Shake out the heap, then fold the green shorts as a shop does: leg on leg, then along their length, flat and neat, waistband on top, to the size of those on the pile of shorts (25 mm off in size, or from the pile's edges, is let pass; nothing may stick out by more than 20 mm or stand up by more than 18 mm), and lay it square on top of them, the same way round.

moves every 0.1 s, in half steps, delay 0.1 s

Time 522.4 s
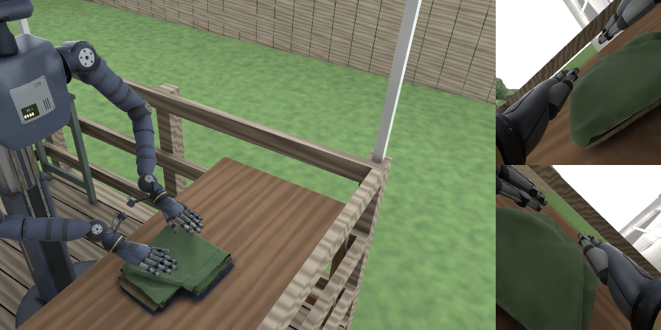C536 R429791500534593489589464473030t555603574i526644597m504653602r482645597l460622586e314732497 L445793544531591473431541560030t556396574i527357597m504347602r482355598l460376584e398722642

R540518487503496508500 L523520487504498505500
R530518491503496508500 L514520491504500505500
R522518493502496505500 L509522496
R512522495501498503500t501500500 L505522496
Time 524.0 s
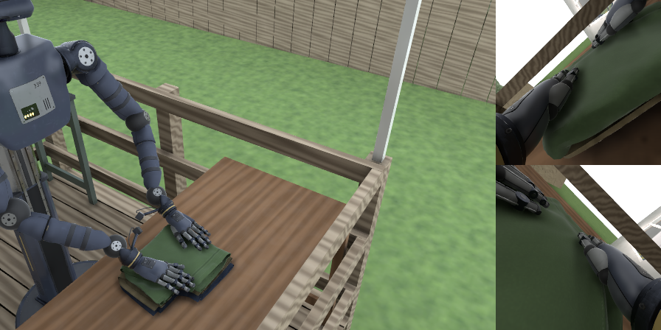C536 R437804497528596492592471475030t556603574i526644597m504653602r482645597l460622586e330729501 L449806542529593476430537561030t556396574i527357597m504347602r482355598l460376584e397726632

R498500499 L499502502
L500502500
hold
R500500500 L500500500
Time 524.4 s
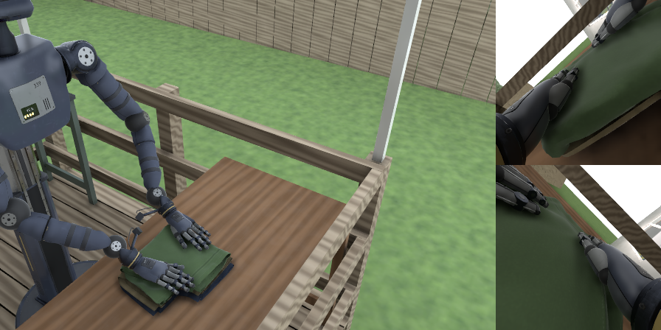C536 R437805497528596492592471475029t556604574i526644597m504653602r482645597l460622586e330729501 L449806542529593476430537561030t556396574i527356596m504347602r482355598l460376584e396726632

hold
L498502499
R500500500
R502500501
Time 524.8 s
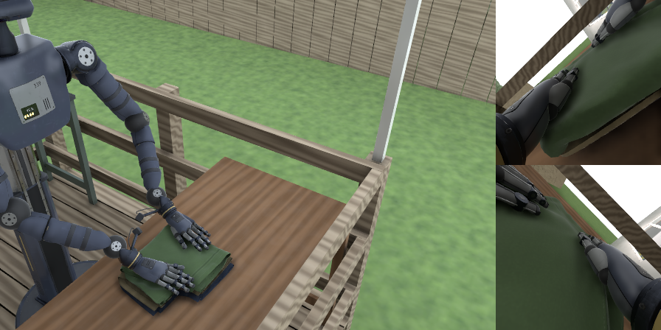C536 R437805497528596492592471475029t556604574i526644597m504653602r482645597l460622586e330729501 L449807542529593476430538561030t556396574i527356596m504347602r482355598l460376584e396726632

R504500500 L499500502
R505500498
R505500498 L500502500i500501501
R505500498
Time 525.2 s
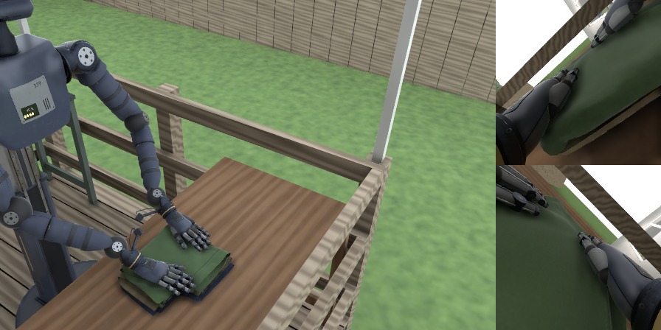C536 R438806497528596492592471475029t556604574i526644597m504653602r482645597l460622586e332728502 L449807542529593476430538561030t556396574i527356596m504347602r482355597l460376584e396726631

hold
R503500499 L500500500i500501502
R505502498
R505502498 L500502500
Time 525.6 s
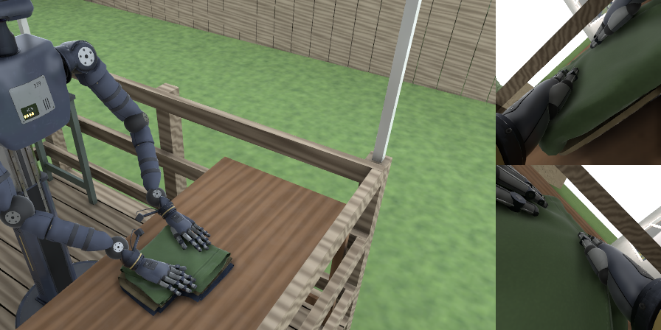C536 R439806497528596492592471475029t556604574i526644597m504654602r482645597l460622586e333728503 L449807542529593476430538561030t556396574i527356596m504347602r482355597l460376584e396726631

R504502500i501499500
Li501502502
R500502500
Rm500499501
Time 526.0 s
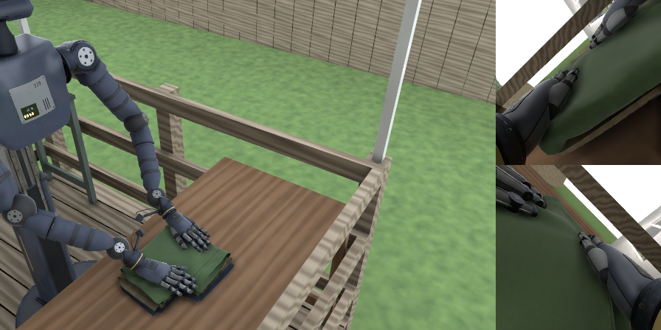C536 R440806497529595492592470475029t556604574i527644596m504654601r482645597l460622586e334727504 L449807542529593475430538561030t556396574i527356597m504346602r482355597l460376584e395727631

Li500502502
hold
Ri500499501m500498502
R500502500
R500504500i500499502 L500504500t500499500
R498506499
Rm500497503 L499504502i500502503
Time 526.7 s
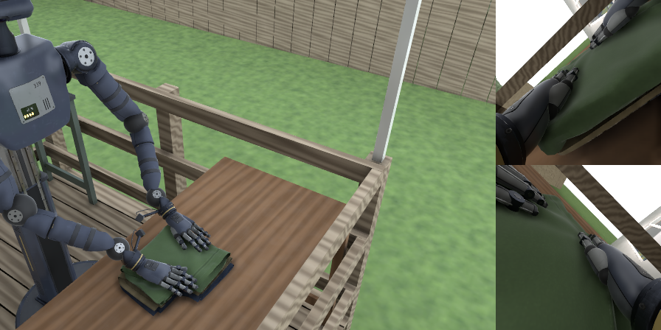C536 R440807497529595492592470475030t556604574i527644596m504654600r482645597l460622586e334728504 L449808542529592475430538561030t556396574i527356596m504346602r482355597l460376584e395727631

R500506500i500498503 L499506502
R500506500m501497504 Lt501500500r501500500
R500506500i500497503 L502506501t499500501
R500508500m501496505 L502506501i500503503m500501501
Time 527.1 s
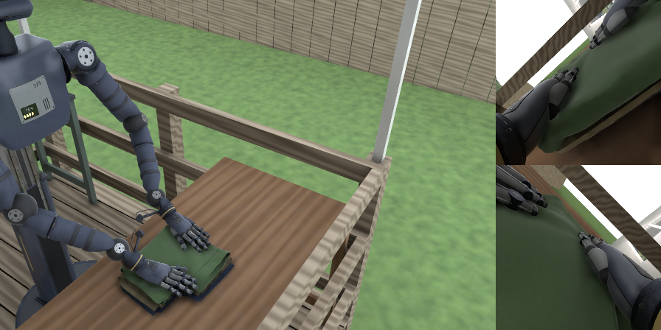C536 R440807497529595492592469475030t556604574i527645596m504655600r482645597l460622586e334728505 L449808542529592475430538561030t556396574i527355596m504346601r482355597l460376584e395727631

R503508499 L500506500t500500501
R504508497i500496503 L500508500t499500501i500504503
R504510497i500496504m500495505 Lt498500501i500505504m500501502r500501501
R504510497 Lt499500501i500505505
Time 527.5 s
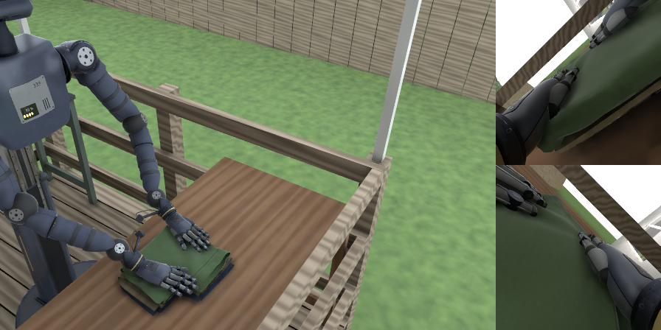C536 R440807497530595492592469475030t556604574i527644596m504654601r482645597l460622586e335727506 L449808542529592475430539560030t556396574i527355595m504346601r483355597l460376584e394727630

R504510497m500496505 L499508502t498500500
R505512498i500497504 Lt500500501i500505506m500502502
hold
Rt500500501m501495505 L501510503
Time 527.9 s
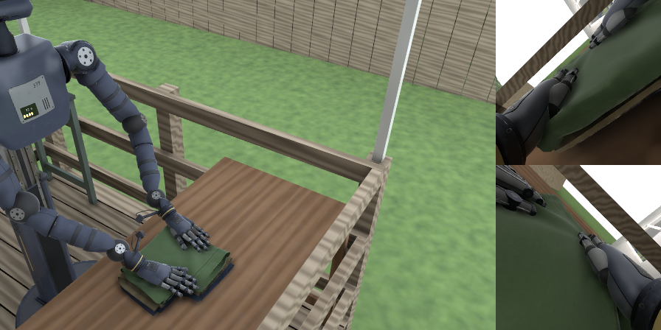C536 R441807496531595491592468475030t556604574i527644596m504654601r482645597l460622586e336727507 L449808542529592475430539560030t555396574i527356595m504346601r483355597l460376584e394727630

Ri500496505m501495505 Lt501500500i500505506m500502502r499501501
hold
Rt501500500 Li500506507
Rt501500500i499496504 Lt501501501m500503503
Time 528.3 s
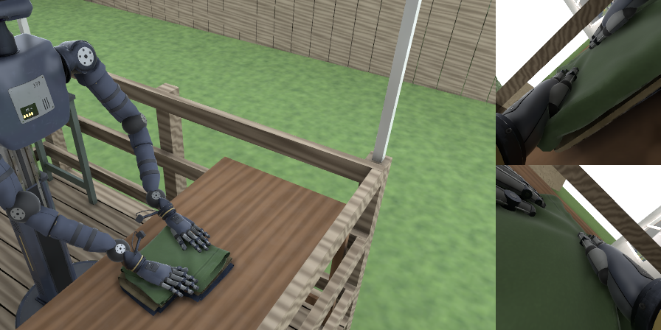C536 R441807496531595491591468475030t556604574i527644597m504653602r482645597l460622586e336727507 L449809542530592475431539560030t556396574i527356596m504346601r482355597l460376584e394727630

Li500506507
R503512499t501500500m501496505 Lr501500501
R505512498 Lt500501501i500506507
R505512498t499500500
R508514497t497501500
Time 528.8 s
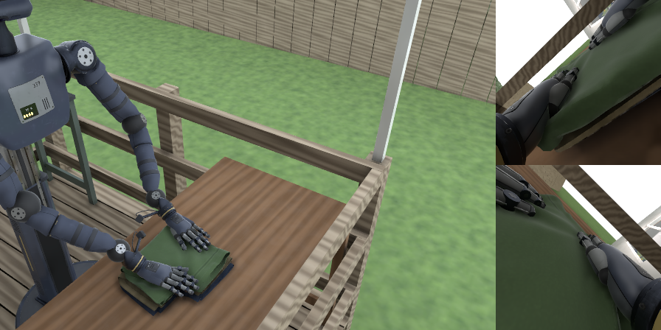C536 R441807496531595491591468475030t558603574i527643597m504653602r482645597l460622586e337727507 L449808542530592474431539560030t555396574i527356596m504347602r482355598l460376584e394728630

R508514497t496501500i499497504 Li500507507
R508512497t496501500 Lr500501500
R509512496t501500500
R509514496 Lr500500499
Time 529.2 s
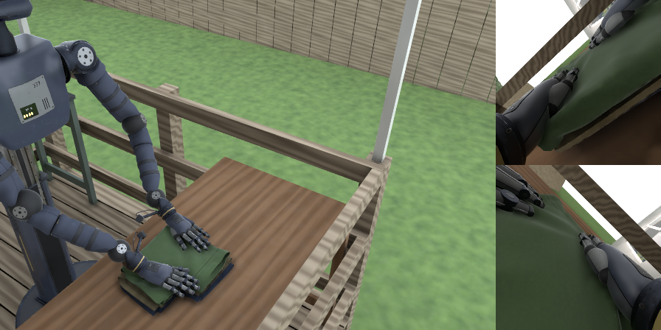C536 R442807496531595491591468475029t554605574i527644597m505653602r482645597l460622586e338726508 L449808542530592474431539560030t556396574i527356597m504347602r482356598l460376584e394728630

R508514497 Lm499502503
hold
Ri499496505 Li499506507
Rm501496504
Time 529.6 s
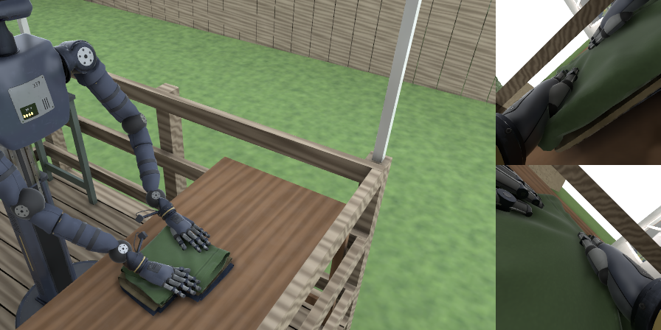C536 R443807496531595491591467475029t556604574i527644597m504653602r482645597l460622586e339725508 L449808542530592474431539560030t556396574i527356597m504347602r482355597l460376584e394728630

Li499507507m500502502
Ri499496504
R503514499m501496504
hold
hold
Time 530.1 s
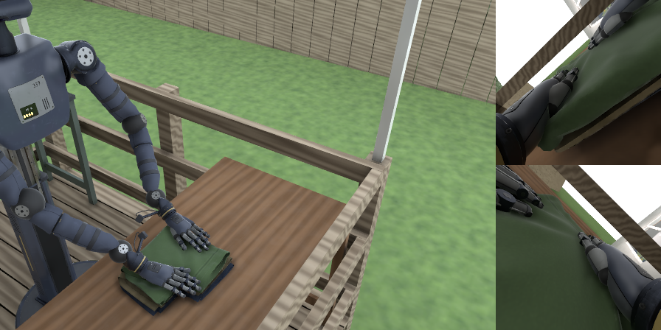C536 R443807496531595491591468475029t556604574i527644596m504653602r482645597l460622586e340725508 L449808542530592474431539560030t555396574i527357597m504347602r482355597l460376584e394728630

R503516499 L499512502
R501518498 L499516502
R500520500i499495505
L501516503t501500500i500507507
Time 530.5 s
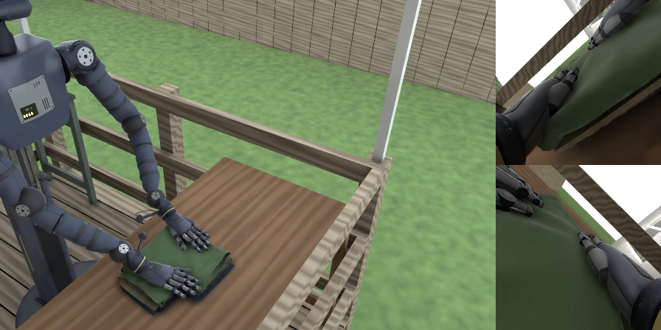C536 R443808496532594491591467475030t556604574i527644596m504654601r482645597l460622586e340725509 L449809542530592474431540560030t555396574i527356596m504346602r482355597l460376584e394728630

R500520500t500499501 L501518503t500500499
Lt499500500r500500501
R501522498i499494507m502494506 L499518502i500508508
Ri499493508 L499520502t499500501
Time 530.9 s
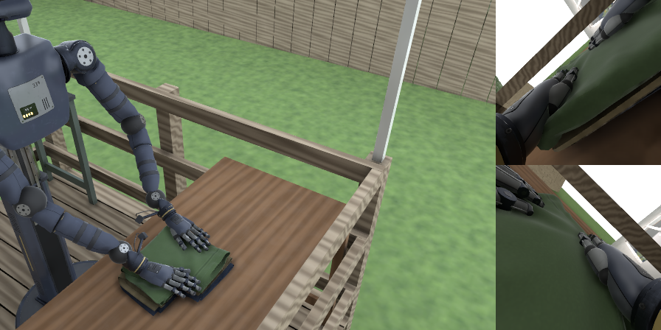C536 R443808496532594491591467475031t555604574i526645595m504654600r482645597l460622586e341725510 L449809542530592474431540560030t555396573i527356596m504346601r482354597l460376584e393728629

R498522499m502494507 Lt498500501i500508509
L500520504t497500501m501503503
Ri500492509m502493508 L500520504t497500502r500501501
R499522497 Lt497500502i500509510
